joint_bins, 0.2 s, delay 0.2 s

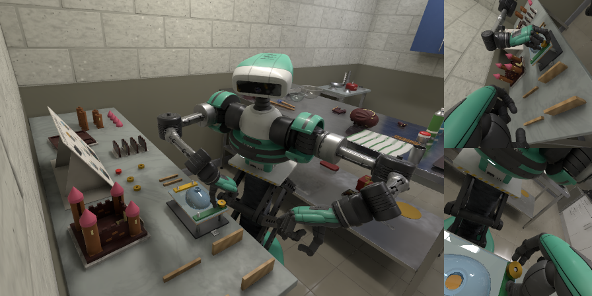R joints 99 10 -86 78 125 -93 -87, 403 74 90, 0 -1 -100, -92 39 -1, 34, tips 15 22 124, 24 70 126, 6 71 125, -10 40 66, -22 39 60. L joints 103 82 -80 88 133 -74 -88, 519 366 187, 39 -13 -91, -4 99 -16, 16, tips 17 -26 107, 17 -69 108, 6 -44 74, -10 -40 66, -21 -39 60. Torso joints 206. Base. Camera 987 482 658, -72 -53 -45, -61 79 7

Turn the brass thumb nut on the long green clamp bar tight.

128 135 127 136 128 139 142 24 129 127 126 128 128 127 128 133 126 128 128 128 129 128 127 128 128 128 128 128 128 128 41 128 128 128 128 128 128 128 128 128 128 128 128 128 128 128 129 128 128 128
